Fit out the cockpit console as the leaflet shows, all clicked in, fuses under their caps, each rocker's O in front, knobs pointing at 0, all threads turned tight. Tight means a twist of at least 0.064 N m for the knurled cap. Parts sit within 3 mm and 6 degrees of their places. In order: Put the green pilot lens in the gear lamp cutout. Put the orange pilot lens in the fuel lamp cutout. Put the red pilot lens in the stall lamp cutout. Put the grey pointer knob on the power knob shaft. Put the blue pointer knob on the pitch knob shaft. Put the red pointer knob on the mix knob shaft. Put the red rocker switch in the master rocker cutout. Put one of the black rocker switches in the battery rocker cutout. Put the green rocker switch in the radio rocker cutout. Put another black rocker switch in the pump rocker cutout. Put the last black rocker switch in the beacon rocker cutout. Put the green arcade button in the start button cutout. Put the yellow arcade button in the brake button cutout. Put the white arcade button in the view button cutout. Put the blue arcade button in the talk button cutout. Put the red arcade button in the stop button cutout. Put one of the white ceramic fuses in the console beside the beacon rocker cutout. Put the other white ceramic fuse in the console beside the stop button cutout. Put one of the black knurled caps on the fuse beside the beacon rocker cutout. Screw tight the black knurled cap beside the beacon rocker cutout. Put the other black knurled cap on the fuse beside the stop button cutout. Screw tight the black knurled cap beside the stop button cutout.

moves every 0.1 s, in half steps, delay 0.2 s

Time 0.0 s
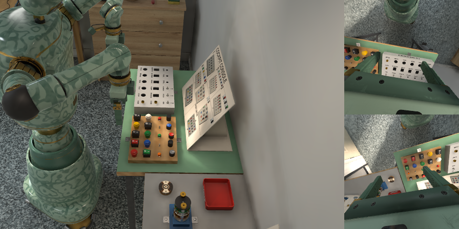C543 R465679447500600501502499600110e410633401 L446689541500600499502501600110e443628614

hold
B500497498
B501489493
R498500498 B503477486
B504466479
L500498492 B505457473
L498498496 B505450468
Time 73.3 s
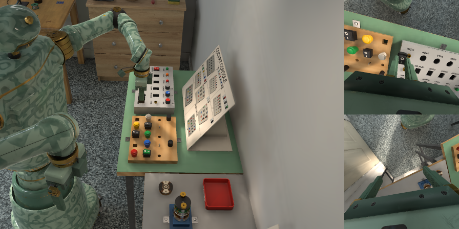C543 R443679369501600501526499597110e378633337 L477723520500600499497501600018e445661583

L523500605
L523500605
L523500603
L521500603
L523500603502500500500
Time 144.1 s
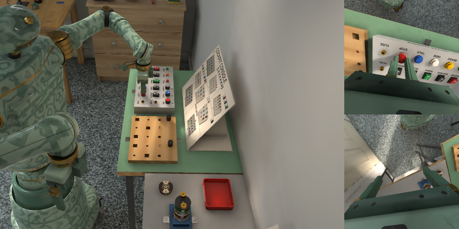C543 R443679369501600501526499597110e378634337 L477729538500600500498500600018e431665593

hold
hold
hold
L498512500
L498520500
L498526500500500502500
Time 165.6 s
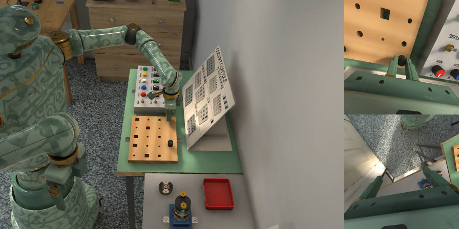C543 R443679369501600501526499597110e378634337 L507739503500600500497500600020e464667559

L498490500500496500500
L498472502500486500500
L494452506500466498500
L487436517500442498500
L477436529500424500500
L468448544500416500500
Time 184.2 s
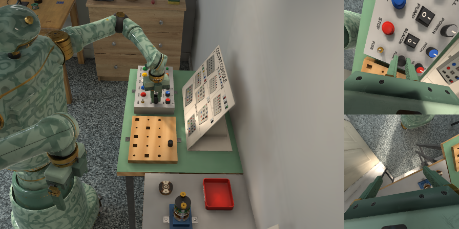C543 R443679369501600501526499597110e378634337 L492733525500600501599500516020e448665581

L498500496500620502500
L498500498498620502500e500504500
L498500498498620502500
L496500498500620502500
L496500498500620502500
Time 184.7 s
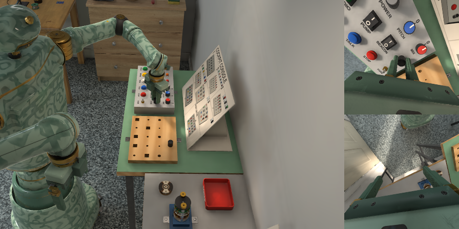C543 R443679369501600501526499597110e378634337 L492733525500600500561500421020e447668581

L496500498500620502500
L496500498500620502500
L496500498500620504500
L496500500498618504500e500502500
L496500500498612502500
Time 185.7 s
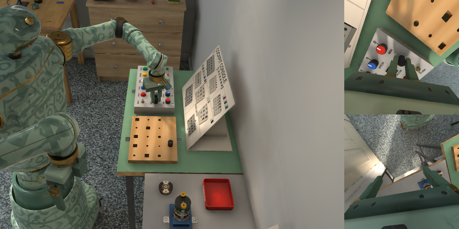C543 R443679369501600501526499597110e378634337 L492733524500600500408500461020e447672581

hold
hold
hold
L498498500500492500500
L498498500500454500500
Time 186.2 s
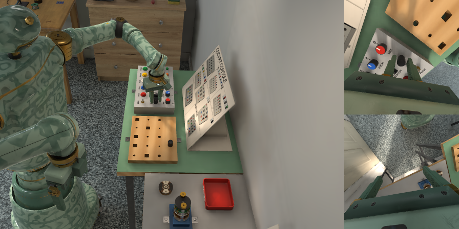C543 R443679369501600501526499597110e378634337 L492733524500600500408500461029e447672581

L500500500500412498500
L500500500500390498500
L500498500502384498500
L500498500502384498500
L500498500500384498500
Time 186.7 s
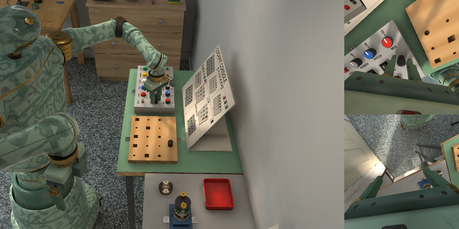C543 R443679369501600501526499597110e378634337 L492733524500600500439500421029e447671581

L498500500500384498500e500486500
L498500502500384500500
L500498500500386500500
L500500500502386498500
L500498500502384498500
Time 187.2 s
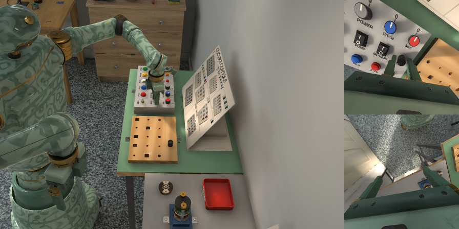C543 R443679369501600501526499597110e378633337 L492733525500600500538500408029e447668581

L498498500500384498500
L498498500500384498500
L498500500500384500500e504486498
L500500500500386500500
L500498500500392498500
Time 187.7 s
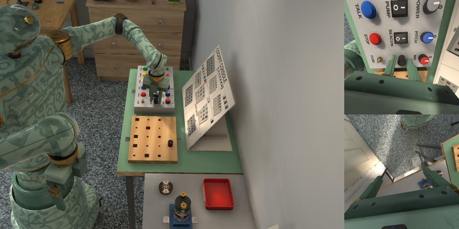C543 R443679369501600501526499597110e378633337 L492733525500600500599500486029e447667581

L498498500500430500500
L498500500500472500500
hold
hold
L498498500500502500497
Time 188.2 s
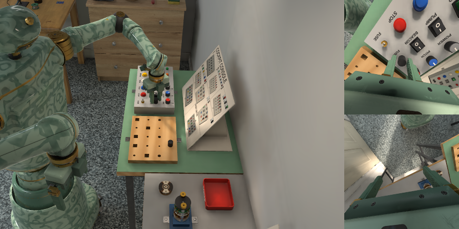C543 R443679369501600501526499597110e378634337 L492733525500600500583500555029e448665581

hold
L500498500500500500497
L500500500
L500500500500500500497
hold
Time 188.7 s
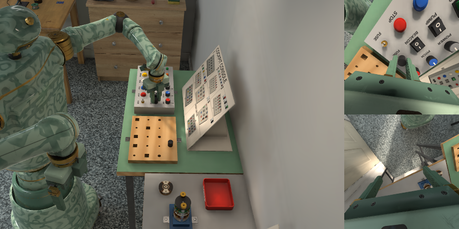C543 R443679369501600501526499597110e378634337 L492733524500600500584500555023e448665581

L498500500500500500497
hold
L498500500500508500500
L498500500500546500497
L498500500500588502500
L498500500500610502500
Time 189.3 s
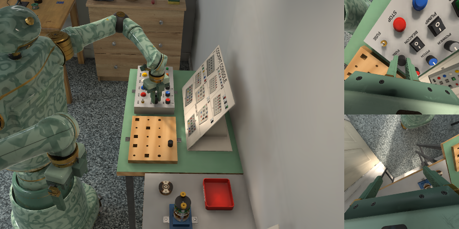C543 R443679369501600501526499597110e378634337 L492733524500600500584500554020e448665581

L498500500500616502500
L498500500500616502500e498504502
L498500500498616502500
L498500500498616502500
L498500500500616502500
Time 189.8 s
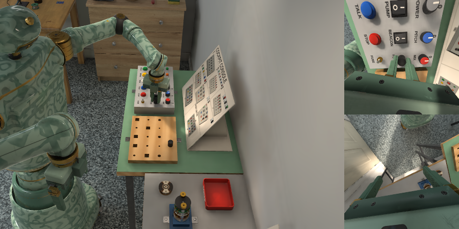C543 R443679369501600501526499597110e378634337 L492733524500600500594500465020e448667581

L498500500500616502500
L500500500500614502500
L500500500498614502500e500506498
L500500500500616502500
L500500500500616502500
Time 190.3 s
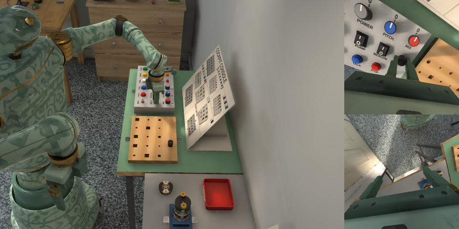C543 R443679369501600501526499597110e378634337 L492733525500600500518500402020e447670581

L500500498500618500500
L498500498500616502500
L498500500500610502500e500502500
L498500498498572502500
hold
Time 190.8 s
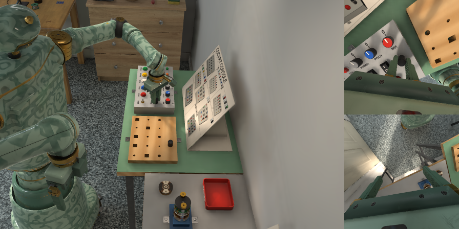C543 R443679369500600501526499597110e378634337 L492733525500600500425500434021e447672581

hold
hold
L498500498500500500513
hold
hold
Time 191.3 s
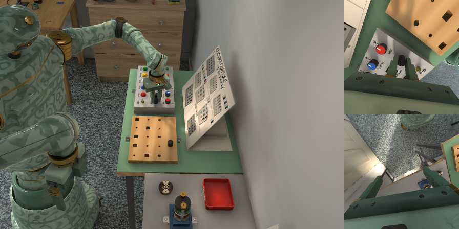C543 R443679369501600501526499597110e378634337 L492733525500600500408500461020e447672581

hold
L500486502
L500466502
L503460488500482498500
L508468466500448498500
L515480447500416500500
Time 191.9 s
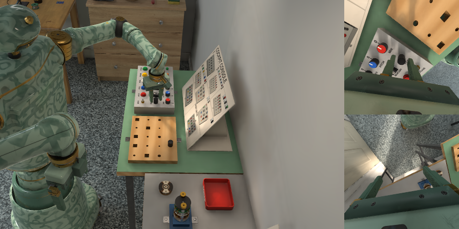C543 R443679369501600501526499597110e378634337 L492730525500600500408500461033e447671581

L519490441500398500500
L519496441500392498500
L515500443502390498500e538480454
L515500447502388498500
L516498449500388498500
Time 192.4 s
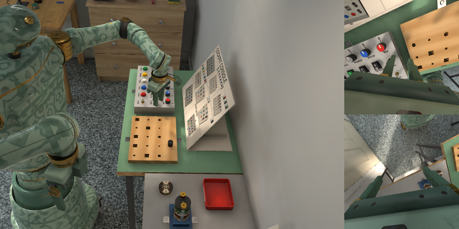C543 R443679369501600501526499597110e378634337 L496726512500600500456500410033e455668573

L514498449500388498500
L514498451500390498500
L514500453500390498500
L514498453500388498500e522474453
L514498453500388498500e518470455
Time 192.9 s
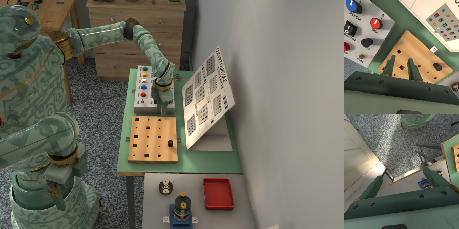C543 R443679369501600501526499597110e378634337 L499726499500600500552500415033e463663561

L514498453500390498500
L514500453500390498500
L514498453500390498500
L514498451500390498500
L514498449500390498500
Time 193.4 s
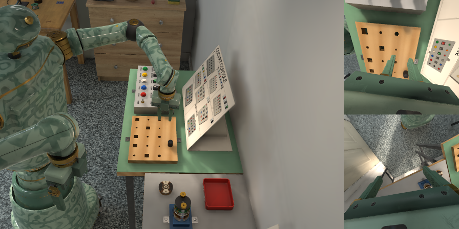C543 R443679369501600501526499597110e378634337 L503726486500600500600500498033e468656548

L515500447500390498500e509472433
L517502443500388498500
L517510443500392498500
L516522449500398498500
L510530463500420498500e506524456
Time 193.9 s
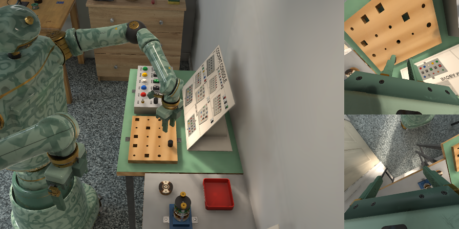C543 R443679369501600501526499597110e378634337 L507726473500600500556500583033e470650531

L505530482500450498500
L500522494498476498500
L500510500
L498502502500498500500
hold
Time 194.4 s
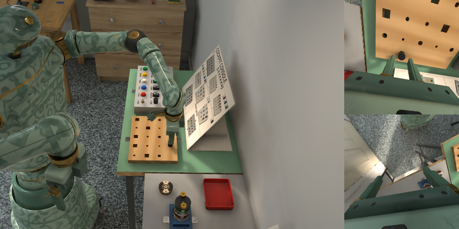C543 R443679369501600501526499597110e378634337 L509733464500600500498500600033e471654521

hold
hold
L498512500
L498524500
L498528500
L500522500
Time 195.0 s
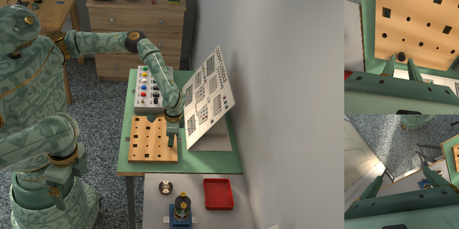C543 R443679369501600501526499597110e378634337 L509735464500600500498500600033e471654521

L498514502
hold
hold
L500498500
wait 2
L500500500500500500497
hold
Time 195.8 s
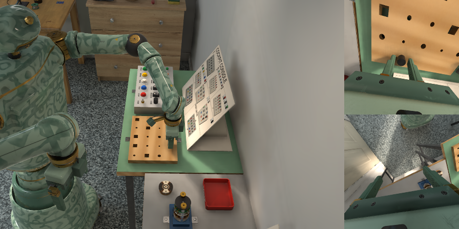C543 R443679369501600501526499597110e378634337 L509739464500600500498500600033e472658521

L498498500500500500497
L498498500
L498498500500500500497
hold
L500498500500500500497
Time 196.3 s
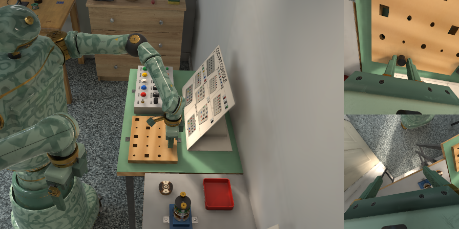C543 R443679369501600501526499597110e378634337 L509739464500600500498500600027e472658521

hold
L500500500500500500497
hold
L498496502500500500497
L498480502500496500500
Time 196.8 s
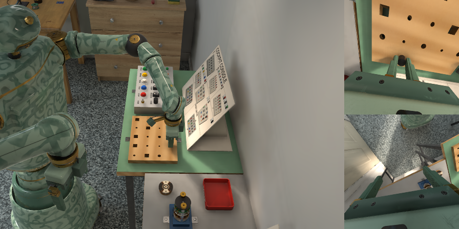C543 R443679369501600501526499597110e378634337 L509739464500600500498500600021e472658521

L496460506500490498500
L487442519500482498497
L478438537500474500500
L469448558500466500500e487458569
L460462574500460500500e482464585
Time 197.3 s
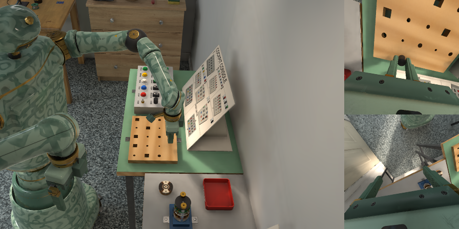C543 R443679369501600501526499597110e378634337 L508732466500600500491500600020e471652524

L452478586500456500500
L447490595500450502500e469482602
L445496595500448502500e465498604
L445500597500448502500e459514608
L445500597500448502500e453510598
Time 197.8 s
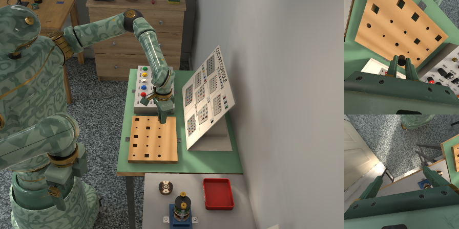C543 R443679369501600501526499597110e378634337 L498723485501600500456500590020e466643546

L445500597500448502500e445510595
L445500595502452500500e437524597
L446502593502456500500e432536591
L454504582500466502500e434534577
L463508566500474502500e445536559
